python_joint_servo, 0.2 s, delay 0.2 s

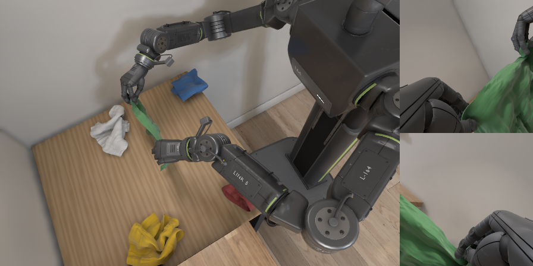R joints 39 44 -22 98 68 -52 2, 619 -214 1098, 31 39 -87, 83 34 45, 0, tips 9 48 98, 18 39 103, 1 50 107, -11 40 102, -23 43 92. L joints 85 33 -92 103 38 -42 77, 592 -18 1085, 22 -39 -89, -89 30 -35, 0, tips 13 -37 103, 18 -48 106, 3 -44 104, -10 -40 102, -24 -42 92. Torso joints 792. Base. Camera 567 368 1802, -11 -48 -87, -92 38 -9
right.servo_j([0.676, 0.771, -0.392, 1.717, 1.183, -0.915, 0.039])
right.gripper.move(0.000)
right.move_thumb(0.009, 0.048, 0.098)
right.move_index(0.018, 0.039, 0.103)
right.move_middle(0.001, 0.050, 0.107)
right.move_ring(-0.011, 0.040, 0.102)
right.move_little(-0.023, 0.043, 0.092)
left.servo_j([1.486, 0.582, -1.607, 1.795, 0.655, -0.734, 1.345])
left.gripper.move(0.000)
left.move_thumb(0.013, -0.037, 0.103)
left.move_index(0.018, -0.048, 0.106)
left.move_middle(0.003, -0.044, 0.104)
left.move_ring(-0.010, -0.040, 0.102)
left.move_little(-0.024, -0.042, 0.092)
torso.move(0.792)
base.move(0.000, 0.000, 0.000)

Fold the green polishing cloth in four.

right.servo_j([0.648, 0.772, -0.386, 1.740, 1.088, -0.900, 0.145])
right.move_thumb(0.017, 0.067, 0.085)
right.move_index(0.016, 0.027, 0.096)
right.move_middle(0.004, 0.037, 0.100)
right.move_ring(-0.011, 0.041, 0.102)
left.servo_j([1.421, 0.514, -1.552, 1.850, 0.380, -1.017, 1.558])
left.move_thumb(0.016, -0.054, 0.095)
left.move_index(0.017, -0.035, 0.101)
left.move_middle(0.003, -0.040, 0.102)
left.move_ring(-0.010, -0.041, 0.102)
